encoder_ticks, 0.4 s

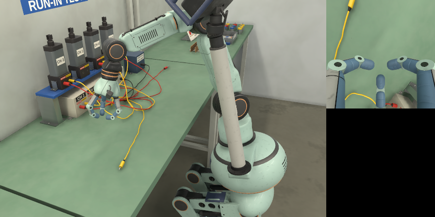R joints -46 3 94 -5 55 38, 384 363 118, 15 29 -95, 98 11 18, 28, tips 0 -22 133, 19 11 133, -20 11 133. Torso joints 30. Base. Camera -189 1077 631, 36 -80 -48, -92 -40 -3
1526,2083,3119,1995,2675,2479,28,0,-22,133,19,11,133,-20,11,133,30,0,0,2048

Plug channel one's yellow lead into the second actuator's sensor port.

1490,2084,3204,2139,2618,2146,28,0,-22,133,19,11,132,-20,11,132,30,0,0,2048
